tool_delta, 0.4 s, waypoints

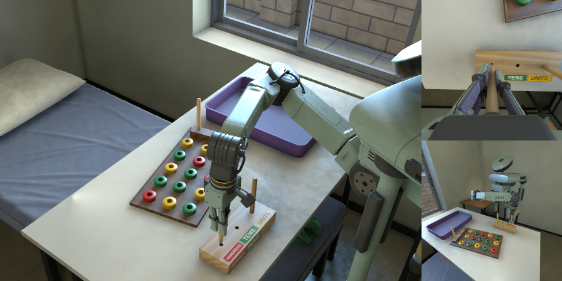R 47 950 884, 0 100 0, 58 0 82, 11. Base. Camera 1065, 1 61 79, 100 -2 0

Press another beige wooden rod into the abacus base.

R496499510500500500489 B500500500
